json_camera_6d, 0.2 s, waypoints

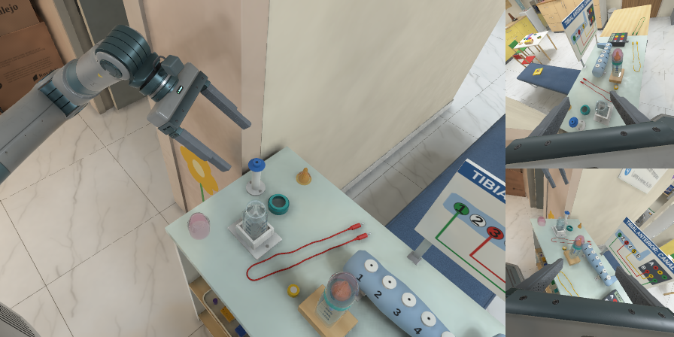R 195 324 416, 15 -26 95, 96 -19 -20, 128. L -38 -50 742, 70 56 44, -36 81 -47, 98. Base. Camera 878, 2 -62 -79
{"right": {"position": [0.195, 0.324, 0.416], "rotation": [-0.231, -0.948, -0.220, 0.961, -0.187, -0.204], "gripper": 0.128}, "left": {"position": [-0.038, -0.050, 0.742], "rotation": [0.623, -0.170, -0.763, -0.355, 0.808, -0.470], "gripper": 0.098}, "base": [0.000, 0.000, 0.000]}

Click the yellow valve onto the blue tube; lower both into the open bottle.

{"right": {"position": [0.195, 0.324, 0.416], "rotation": [-0.233, -0.947, -0.220, 0.961, -0.188, -0.205], "gripper": 0.128}, "left": {"position": [-0.015, 0.010, 0.761], "rotation": [0.651, -0.116, -0.750, -0.403, 0.784, -0.472], "gripper": 0.089}, "base": [0.000, 0.000, 0.000]}
